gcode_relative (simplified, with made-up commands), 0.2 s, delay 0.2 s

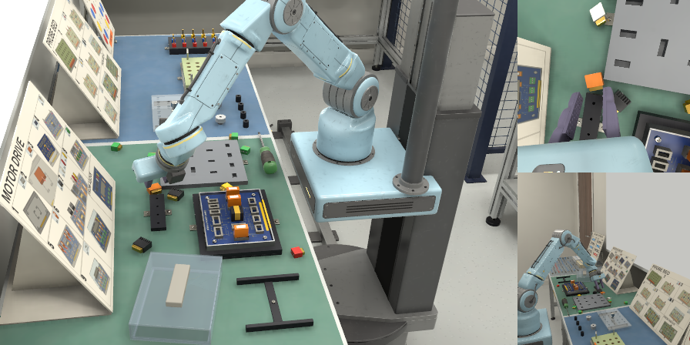R 543 222 46, 19 -49 -85, -94 -35 0, 32. Base. Camera 562 1447 852, -16 -83 -54, -99 16 4

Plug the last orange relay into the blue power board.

G91 G1 X1.5 Y-4.7 Z-10.7
